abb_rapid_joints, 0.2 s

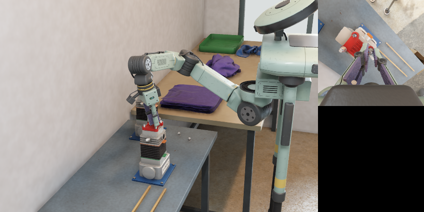R joints 25 114 -73 96 124 -112 -137, 602 194 268, -17 -13 -98, -60 80 0, 12. Torso joints 603. Base. Camera 188 1638 992, 24 -88 -40, -97 -25 -3
MoveAbsJ [25.1,113.6,-73.4,96.0,124.2,-111.7,-137.4], vmax, fine, tool0;
g_MoveTo 11.7;
Set_torso [603.2];
Set_base [0.0,0.0,0.0];

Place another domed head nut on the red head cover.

MoveAbsJ [25.5,113.2,-73.8,96.6,124.1,-110.9,-135.4], vmax, fine, tool0;
g_MoveTo 0.3;
Set_base [0.0,-0.1,0.0];
